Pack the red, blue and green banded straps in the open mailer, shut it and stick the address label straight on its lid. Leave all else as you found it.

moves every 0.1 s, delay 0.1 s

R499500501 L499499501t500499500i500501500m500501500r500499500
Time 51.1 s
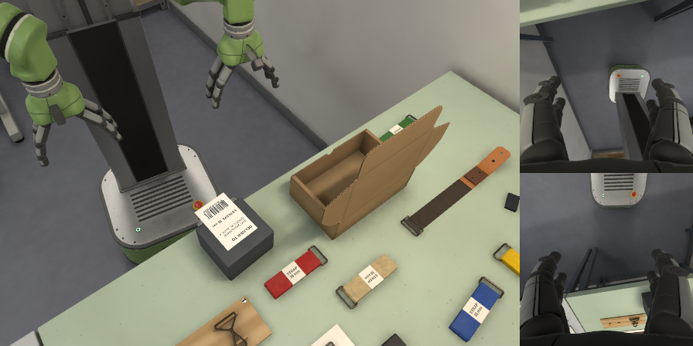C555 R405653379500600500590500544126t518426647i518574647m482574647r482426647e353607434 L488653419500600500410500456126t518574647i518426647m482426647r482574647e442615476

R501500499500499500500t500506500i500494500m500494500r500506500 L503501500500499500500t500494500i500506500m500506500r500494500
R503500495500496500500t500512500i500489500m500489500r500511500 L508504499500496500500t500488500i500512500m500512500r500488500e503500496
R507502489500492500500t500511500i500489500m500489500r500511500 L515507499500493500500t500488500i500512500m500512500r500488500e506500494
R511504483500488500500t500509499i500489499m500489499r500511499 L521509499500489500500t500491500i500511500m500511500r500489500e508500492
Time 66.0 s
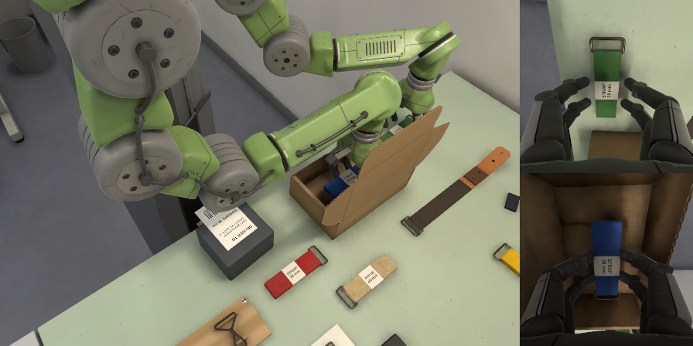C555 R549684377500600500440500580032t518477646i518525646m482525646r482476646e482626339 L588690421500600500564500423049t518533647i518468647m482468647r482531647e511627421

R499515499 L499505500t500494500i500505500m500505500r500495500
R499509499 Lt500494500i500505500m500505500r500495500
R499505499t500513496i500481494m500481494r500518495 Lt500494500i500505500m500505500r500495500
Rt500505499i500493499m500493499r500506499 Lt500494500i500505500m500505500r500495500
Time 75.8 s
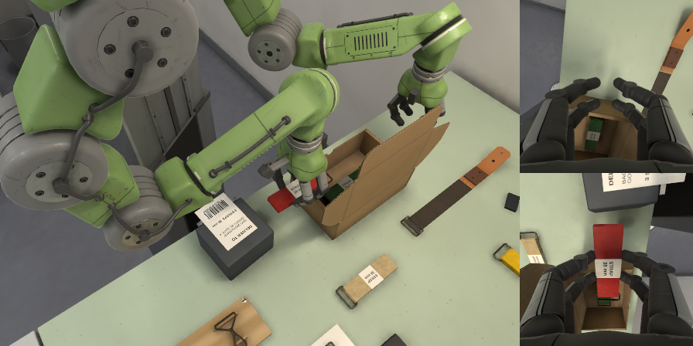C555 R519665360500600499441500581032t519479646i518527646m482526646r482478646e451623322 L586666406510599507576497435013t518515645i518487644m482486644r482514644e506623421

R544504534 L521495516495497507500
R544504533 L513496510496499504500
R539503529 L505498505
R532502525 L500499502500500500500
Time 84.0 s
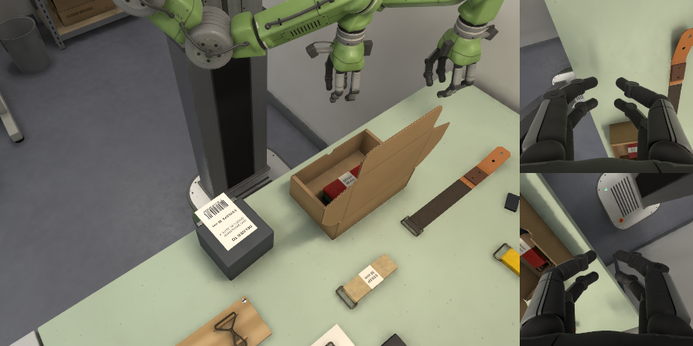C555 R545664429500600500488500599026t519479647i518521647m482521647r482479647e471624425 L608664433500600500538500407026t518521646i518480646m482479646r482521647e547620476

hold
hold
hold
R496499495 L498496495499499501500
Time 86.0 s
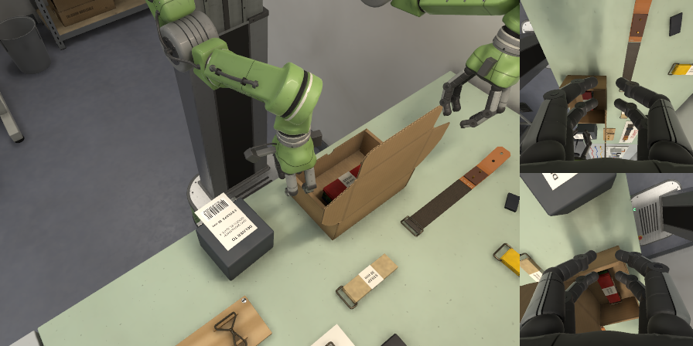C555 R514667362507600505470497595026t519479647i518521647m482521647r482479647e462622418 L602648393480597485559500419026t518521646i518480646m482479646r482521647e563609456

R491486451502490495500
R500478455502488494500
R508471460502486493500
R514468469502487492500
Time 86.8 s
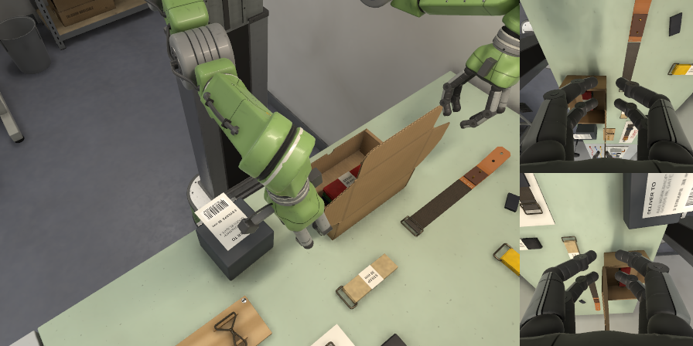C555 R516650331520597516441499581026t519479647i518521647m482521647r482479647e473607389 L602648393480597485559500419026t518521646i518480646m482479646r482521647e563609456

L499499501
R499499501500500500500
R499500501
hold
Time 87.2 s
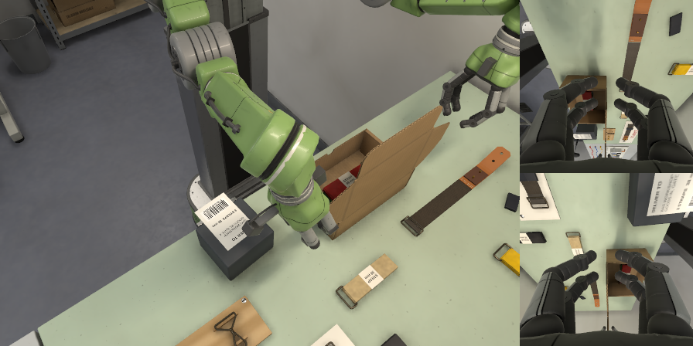C555 R517648330521597516440500580026t519479647i518521647m482521647r482479647e473607389 L602648393480597485559500419026t518521646i518480646m482479646r482521647e563609456

hold
hold
R500499502 L500499502
R500498502
hold
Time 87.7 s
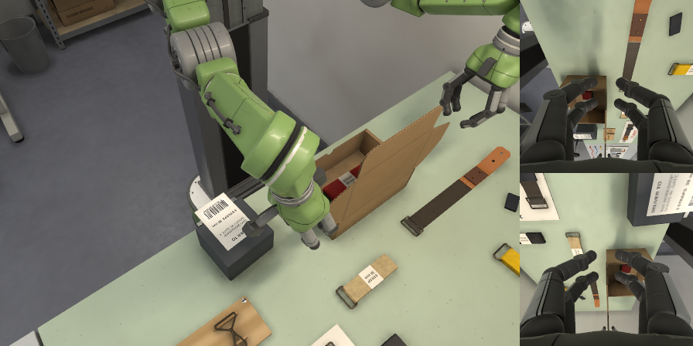C555 R517648330521597516441500580026t519479647i518521647m482521647r482479647e473607389 L602648393480597485559500419026t518521646i518480646m482479646r482521647e563609456

hold
hold
R503500503t500505500i500495500m500495500r500505500 L497499499t500495500i500504500m500504500r500495500
R507500507 L493499496
R512499511t500501500i500498500m500498500r500502500 L487500492i500504500m500504500r500496500
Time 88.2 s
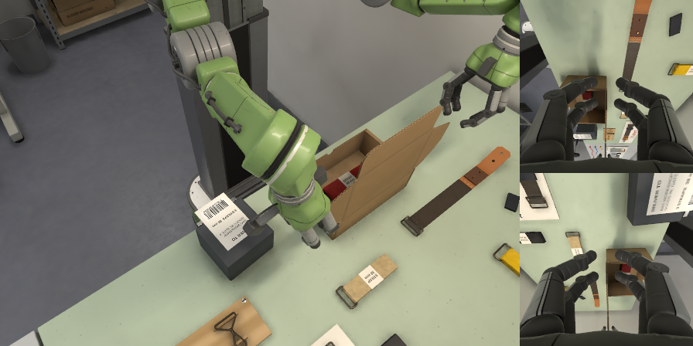C555 R518648330521597516441500580024t519480647i518520647m482521647r482480647e474607389 L602648393480597485559500419024t518520646i518480646m482479646r482520647e563609456

R517499515t500505498i500491497m500491497r500508497 L481500488t500496499i500506499m500506499r500494498
R521499518t500501500i500499500m500499500r500501500 L477499485t500499500i500501500m500501500r500499500
R521499518t500505499i500493498m500493498r500507498 L477499485
R518499516t500508497i500489496m500489496r500511496 L480499487t500501501m500499501r500502501
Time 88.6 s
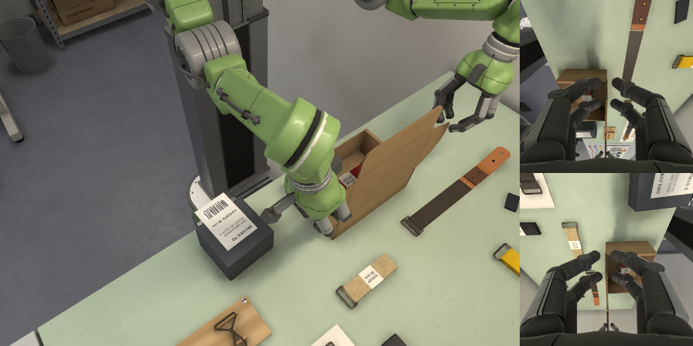C555 R526648337521597516441500580012t519485646i518513646m482514646r482486646e476609392 L594648387480597485559500419014t518515646i518485646m482485646r482514646e560611454

R514500513t500501501i500500501m500499501r500500501 L485499490t500498500i500502500m500502500r500498500
R509500508t500501501i500499502m500499502r500497502 L490500494t500495500i500504500m500504500r500495500
R505499505t500496502i500505502m500504502r500496502 L494500497m500505500
Rt500505498i500492497m500492497r500509497 L497499499t500495500i500504500m500504500r500495500
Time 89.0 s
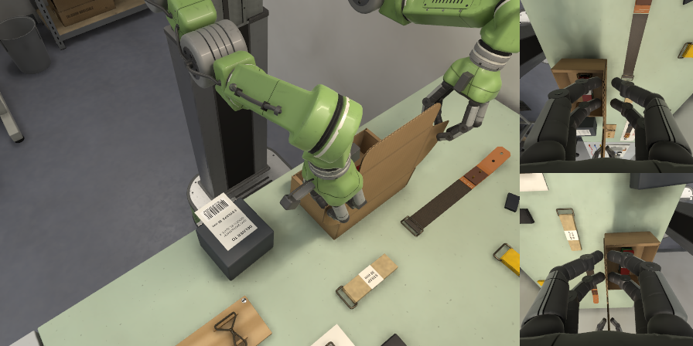C555 R531648341521597516441500580006t519488646i518510646m482510646r482488646e478609393 L588648383480597485559500419010t518512646i518487646m482486646r482513647e558611452

R500499502500501500500t500512494i500482491m500482491r500519491 L499499500499499500500t500495500i500504500m500504500r500495500
R499499502500503500500t500503501i500497501m500497501r500502501 L499499502499496500500i500504500m500505500r500495500
R499499503500506500500t500499501i500501501m500500501r500501500 L498499503500493500500t500495500i500504500m500505500r500495500
R498499504500511500500t500505498i500493497m500491496r500510496 L497499504500489501500t500501500i500505500m500501500
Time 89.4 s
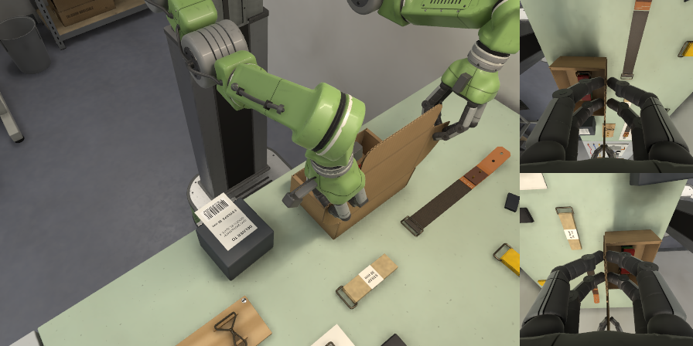C555 R532648341521597515442500582000t519491645i518506644m482507645r482492645e478610394 L588648383480597484561499421002t518508647i518490646m482490647r482508647e558612453

R497500506500515500500t500513493i500483490m500481489r500519490 L496500505500486501500t500496498i500505498m500506497r500494497
R497500507500518500500t500514492i500481489m500479488r500520489 L495500505500483500500t500489494i500514493m500515492r500485492
R497499507500519500500t500513493i500483490 L494499505500481500500t500482491i500520488m500524487r500478487
R497499507500520500500i500484491r500518490 L493499505500480500500t500482490i500520488m500524486r500478487
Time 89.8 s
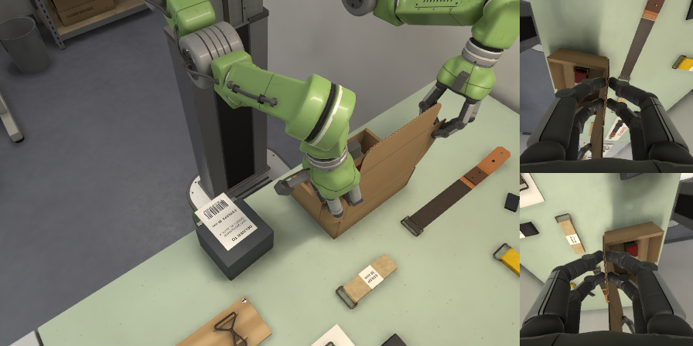C555 R531648343523597511459500591000t519491645i518505644m482507645r482493644e476613397 L587648384483597481575500434000t518508647i518493646m482491647r482506646e556615456

R498499507500520500500 L493499504500480500500m500524487
R498500508500520500500 L493500504500480500500t500483491i500519489
R499499508500520500500 L493499503500480500500
R500500508500520500500 L493499502500480500500
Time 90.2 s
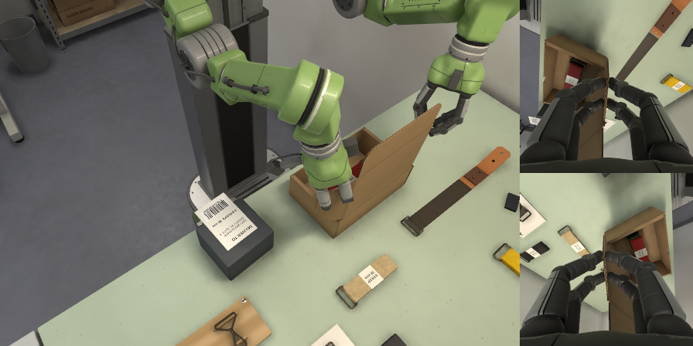C555 R530648345526597503487500599000t519491645i518505644m482507645r482493644e473617402 L584648385490597477591500458000t518507646i518494645m482492646r482505646e552619459

R500499507500519500500 L493499502500480500500
R501500508500519500500 L492499502500480501500
R501499508500520500500 L492499501500481501500
R502499508500520500500 L492499500500480500500
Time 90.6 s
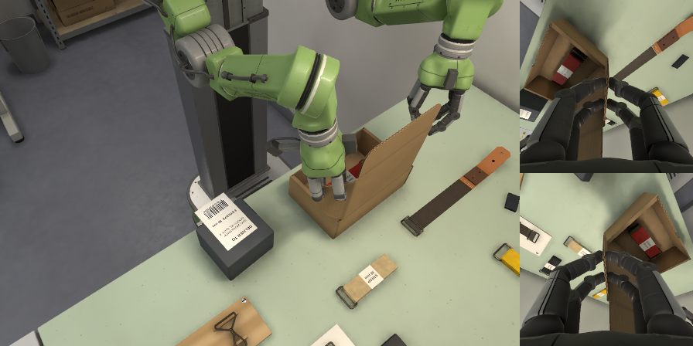C555 R530648348526597496515500599000t519491645i518505644m482506645r482493644e471620406 L582648386497597475599500486000t518507646i518493645m482492646r482505646e549622462

R502499507500520500500 L492499500499480500500
R503500507501519500500 L492499500499480500500
R503500507500519500500 L493499499500481500500
R503499507500520500500 L493499499500481500500
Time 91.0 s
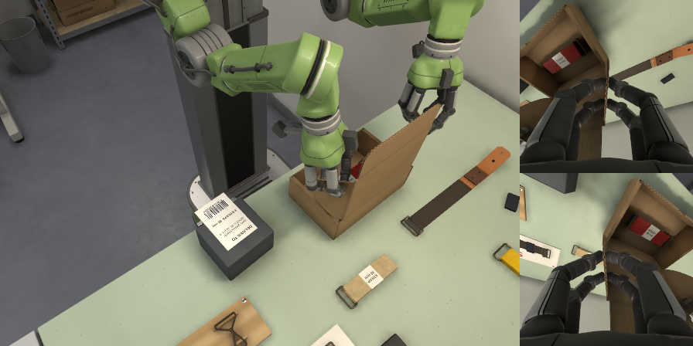C555 R531648350523597488546500589000t519491645i518505644m482506645r482493645e471623409 L579648386505597475598500518000t519507646i518493645m482492646r482505646e546624463

R504499507500520500500 L492499498500481500500
R504499507500520499500 L492499498499480500500
R504500507499519499500 L492499498498480500500
R503501508498518498500 L492500500497481499500
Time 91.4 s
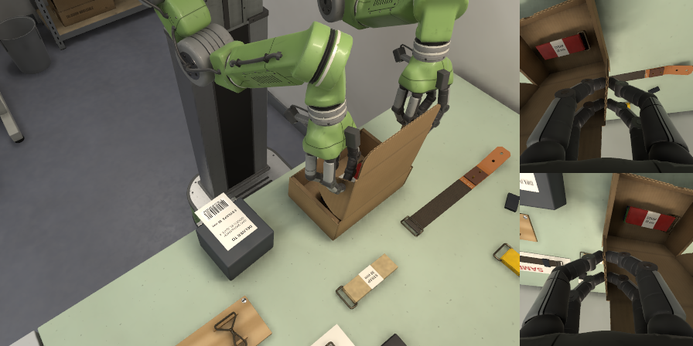C555 R532648352519596482570500572000t519491645i518505644m482506645r482492645e471624411 L577648385512596477589500545000t519506646i518493645m482492646r482505646e544625463

R501501509497517496500 L491501502496483498500
R498503512494514494500 L489503505493486496500
R495505514491511492500 L488505508489489493500
R492508516488507490500 L487508512487493491500
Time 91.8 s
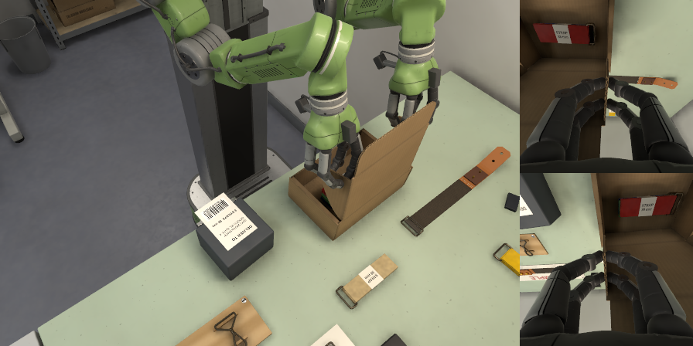C555 R533649355519594473583499556000t519491645i518505644m482506645r482492645e468627415 L574649386520595475578500563000t518506646i518493645m482492646r482505646e542627467

R490510517486504489500 L487510514485496490500
R490512516485502488500 L488512515484499489500
R490514515484500488500 L489514514484500488500
R491515514483499488500i500485492r500520490 L490516514484501487500
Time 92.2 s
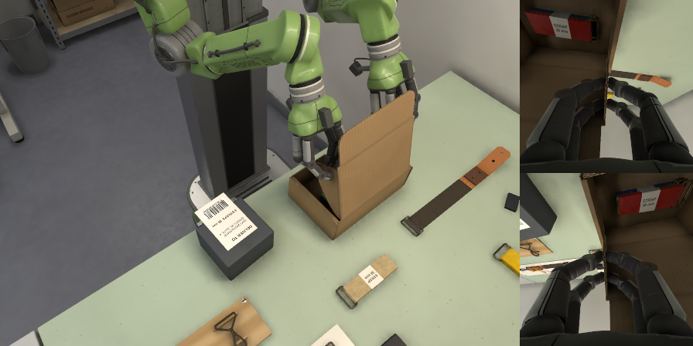C555 R529653361531582452587496549000t519491645i518505644m482506645r482492645e446631431 L569653392537582456573504568000t518506646i518493645m482492646r482505646e536632492

R491516513483498489500 L491517513484502487500
R491517512483498489500 L492518512484503487500
R492518511483498489500 L493519511484503487500
R492519509483497489500 L494521510485503487500
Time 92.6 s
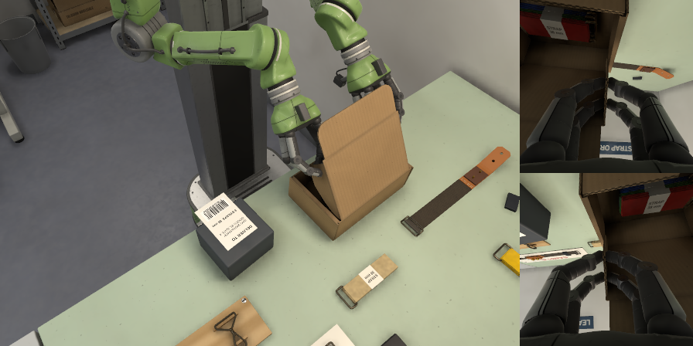C555 R525658365542565437586495552000t519491645i518505644m482506645r482493645e430628437 L566658396548565441575505566000t518506646i518493645m482492646r482505646e537630508

R493519508483497490500t500509496i500488495m500485492r500515493 L495521509486503486500
R494518507484497491500t500503499i500496499m500495498r500505498 L496520508487503487500
R496515506486498492500t500499500i500501500m500501500r500499500 L496518506489503489500
R498511504491498494500t500499500r500499500 L497514504492502492500
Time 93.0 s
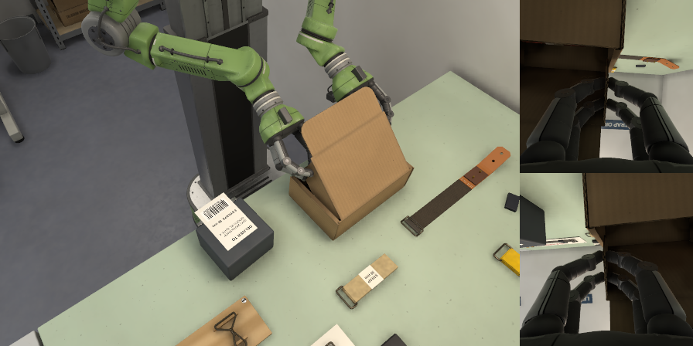C555 R522666369553539425582496557000t519490645i518505644m482507645r482492645e416624435 L564665400556540427578504562000t518506646i518493645m482492646r482505646e544627519

R499506502494499496500t500499500i500502500m500502500r500499500 L498509502495501495500
R500503501t500499499i500502500m500503500r500499499 L499505501497501497500
Rt500497499i500503500m500503500r500498499
Ri500503500r500498499 L500502500
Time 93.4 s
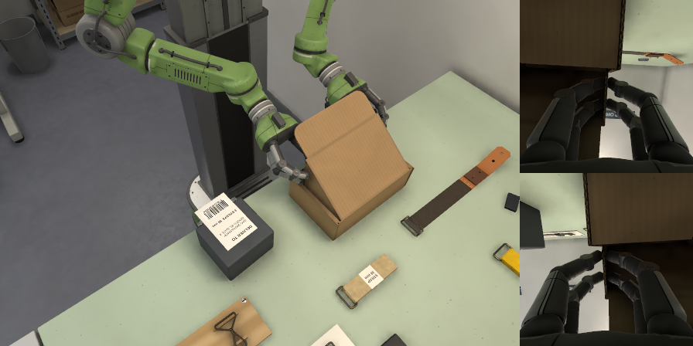C555 R522668370556531423582497558003t519488646i518507644m482508645r482489646e416624433 L563668400557531424579503561000t518506646i518493645m482492646r482505646e546627519

hold
Rm500501500
R499499501
R497498503499500501500r500501500
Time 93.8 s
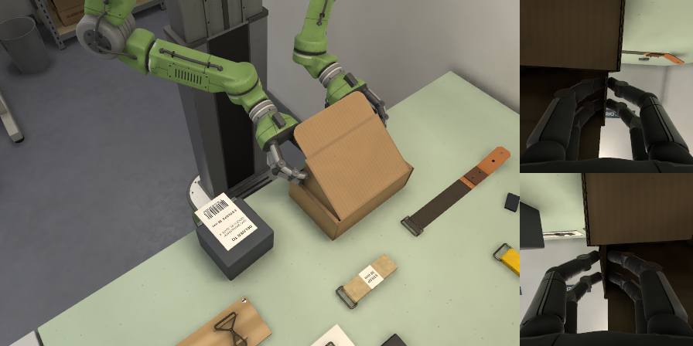C555 R522668370556531423582497558009t519485645i518510644m482510645r482487645e416624433 L563668400557531424579503561000t518506646i518493645m482492646r482505646e546627519

R495496507498499502500t500502500
R492494511498498503500
R490492515497497504500
R490491517495496507500
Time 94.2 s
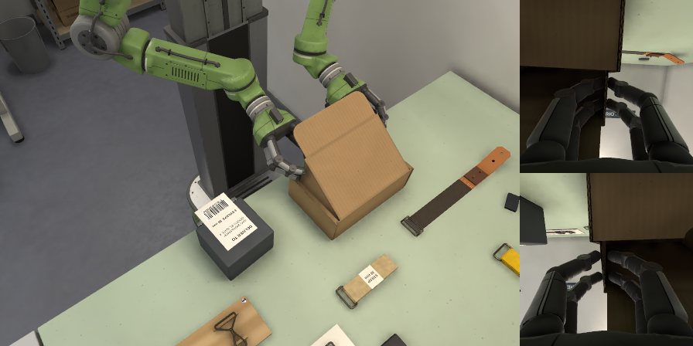C555 R519666373556531423580501559008t519486645i518510644m482511645r482486645e411621428 L563668400557530424579503561000t518506646i518493645m482492646r482505646e546627519

R492491518493495510500i500502500m500503500r500499500
R494493517491494512500t500499501i500505501m500504501r500498501 Lt500483491i500519491
R496494515490493513500t500498501i500506501m500505501r500497501
R497495515489492514500t500497501i500505502r500497501
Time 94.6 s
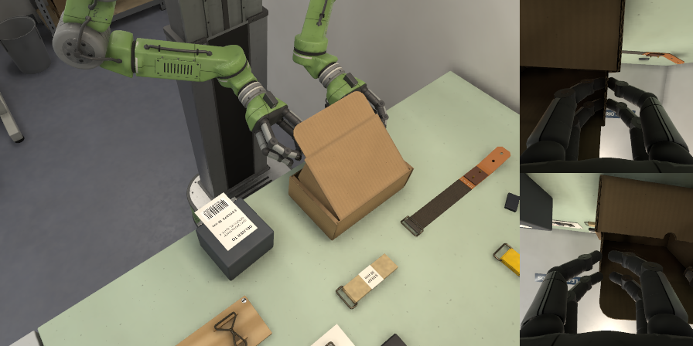C555 R516663381558531425574519565010t519486645i518512645m482513645r482486645e408619415 L563668400557530424579503561000t518506646i518493645m482492646r482505646e546627519

R498494515489492514500m500503501
R498494515489492514500i500502501
R497494514490493515500
R498494515489493515500
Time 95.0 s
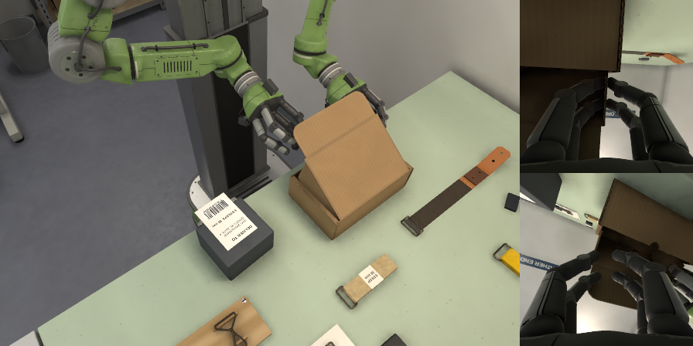C555 R515661386560532426562540568017t519484646i518516646m482516646r482484646e410618406 L563668400557531424579503561000t518506646i518493646m482492646r482505646e546627519

R499494515489493514500
R499494515489492514500
R501493513490492515500
R504491512490492515500
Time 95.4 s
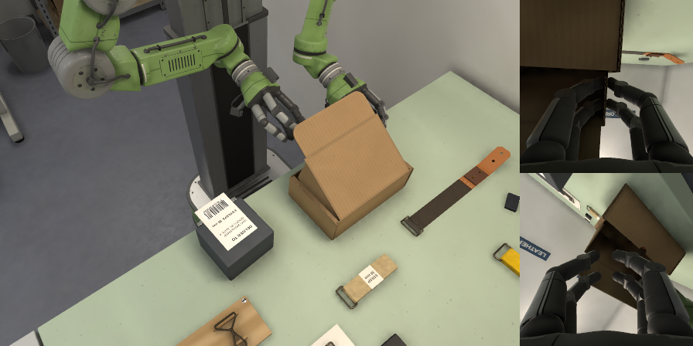C555 R514658393561533428543562565017t519484646i518517646m482517646r482484646e416618395 L563668400557531424579503561000t518506646i518493646m482492646r482505646e546627519

R507490510489493514500
R510488509489492514500
R513487507489492515500
R514486507490492514500
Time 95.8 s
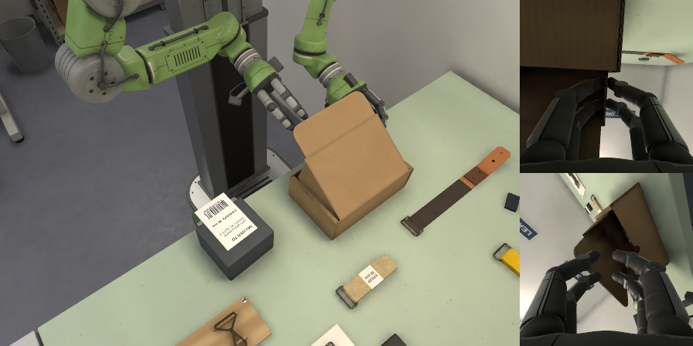C555 R518654397562536430518580557017t519484646i518517646m482517646r482484646e419620395 L563668400557531424579503561000t518506646i518493646m482492646r482505646e546627519

R514486507490492514500
R514486507489492514500
R514486506489493514500
R514487506490493514500
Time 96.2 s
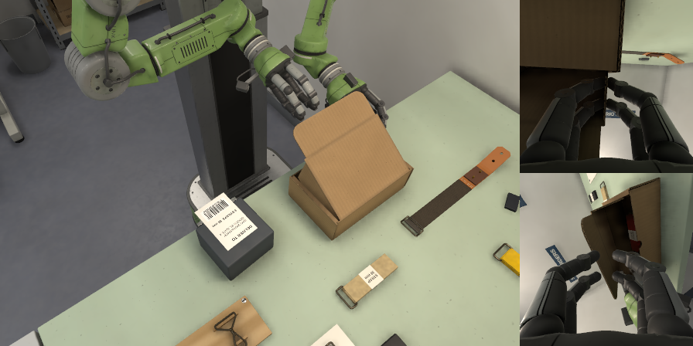C555 R523649400562538431498588547017t519484646i518517646m482517646r482484646e421622399 L563668400557531424579503561000t518506646i518493646m482492646r482505646e546627519

R514490504491493513500
R513494500492494510500
R512499496494496507500
R511504492497497504500
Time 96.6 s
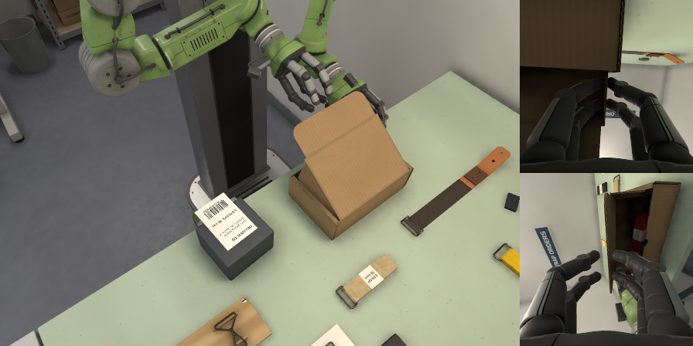C555 R529645401561540432476591532017t519484646i518517646m482517646r482484646e425625406 L563668400557531424580503561000t518506646i518493646m482492646r482505646e546627519

R510508490 Lt500491495i500512495m500513494r500488494
R509509489 Lt500499500i500501500m500501500r500499500
R507508491500500500500 Lt500501500i500499500m500499500r500501500
R505505494 Lt500501500i500498500m500499500r500501500
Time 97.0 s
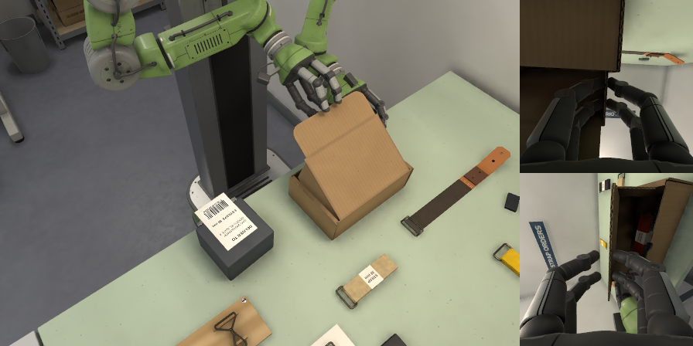C555 R533648397561541432473591530017t519484646i518517646m482517646r482484646e424626411 L563668400557531424579503561000t518507646i518492646m482491646r482506646e546627519

R503503497 Lt500501499i500498499m500499499r500502499
R501501498 Lt500502500i500497500m500498500r500502500
Lt500506500i500494500m500494500r500508500
Lt500507500i500495501
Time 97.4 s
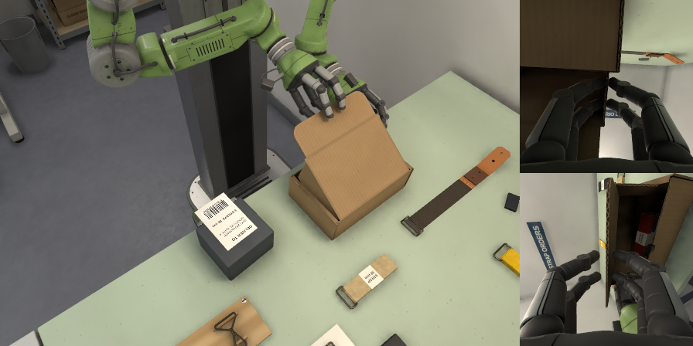C555 R535649396561541432473591531017t519484646i518517646m482517646r482484646e424626412 L564668400557531424579503561004t518509646i518490645m482489646r482508646e546627519

Lt500505500m500497500
Lt500502500
Li500499500
R500500500
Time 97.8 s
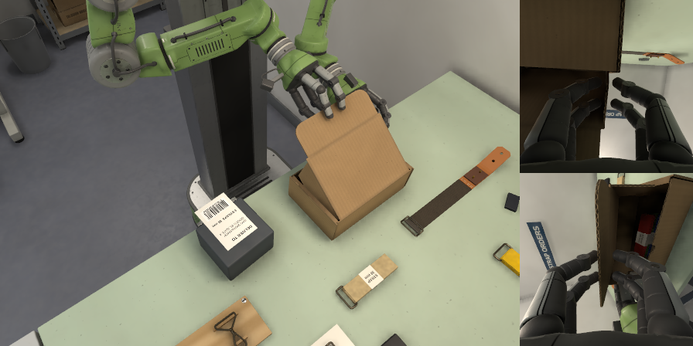C555 R534649395561541432473591531017t519484646i518517646m482517646r482483646e423626412 L564668400557531424579503561015t518516646i518485646m482485646r482515646e546627519

Li500499500
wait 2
L498498503
L496496507
R500499500 L494493513501500500500
R501498500500500501500 L493492518
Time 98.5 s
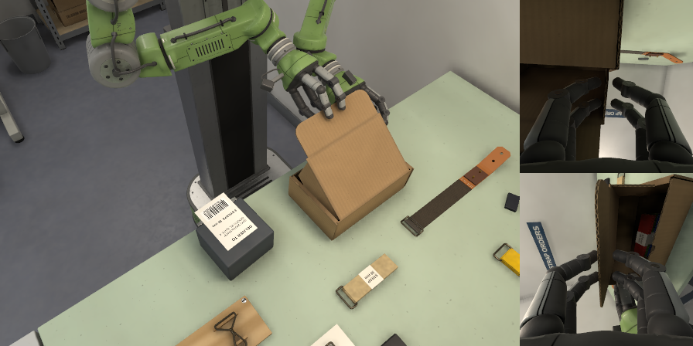C555 R534649395561541432473591531017t519484646i518517646m482517646r482483646e423626413 L562667403557531424579503561015t518516646i518485646m482485646r482515646e549625521

R502497500501501501500 L495491521503500501500
R502497500 L501491523507500502500
R504497500 L511493523512499503500
R506496501501500501500 L520497522515499503500
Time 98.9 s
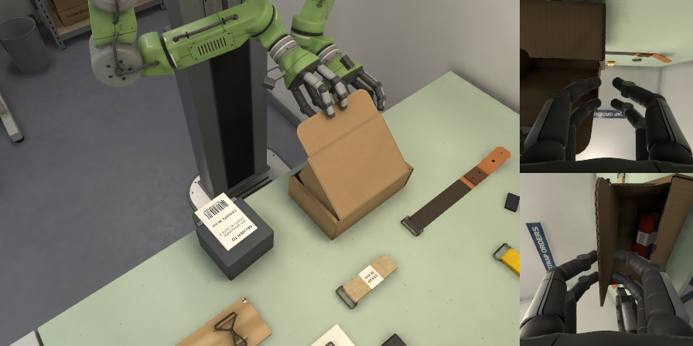C555 R535648395560542432472591532017t519484646i518517646m482517646r482483646e424626413 L562664411556538426580500561015t518516646i518485646m482485646r482515646e554622525

R508495503 L525498520517500504500
R510494503501500501500 L527498516518500505500t500503500i500496500m500496500r500504500
R512494503501500501500 L528498507518499507500t500509500i500491500m500491500r500509500
R512494503502500502500 L527499497516500510500t500514500i500486500m500486500r500515500
